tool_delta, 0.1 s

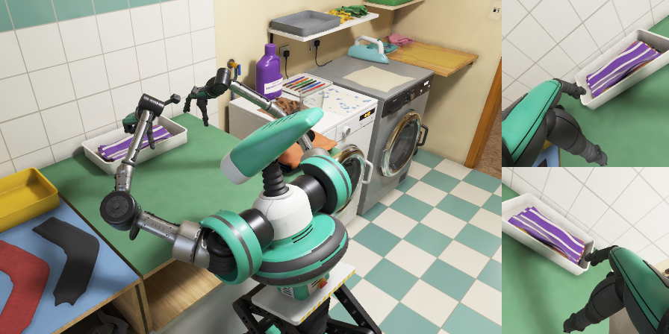R -204 710 1414, -14 99 7, -69 -15 71, 96, tips 15 -12 123, 24 106 124, 6 106 125, -10 40 66, -21 39 59. L -370 708 1246, -7 99 15, 69 16 -71, 96, tips 15 12 123, 24 -105 125, 6 -106 126, -10 -40 66, -21 -39 59. Base. Camera 1791, 0 55 83, 100 0 0

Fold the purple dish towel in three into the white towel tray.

R500498498500500500500t500500501i500500500m500500500r500500500l500500500 L500502498500500500500t500500500i500500500m500500500r500500500l499500500 B450500500
